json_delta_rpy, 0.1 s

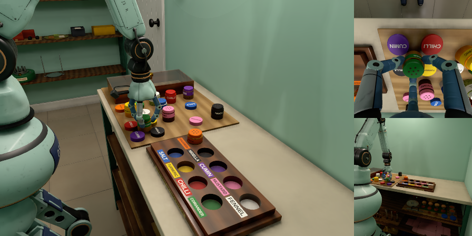R 358 14 52, 1 0 -100, 49 87 0, 41, tips 0 -28 146, 25 15 146, -25 14 146. Base. Camera 136 -768 494, 36 81 -47, 91 -40 0

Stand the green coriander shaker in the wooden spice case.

{"arm": {"position": {"x": 0.5, "y": -9.6, "z": 17.2}, "grip": 0.19}}
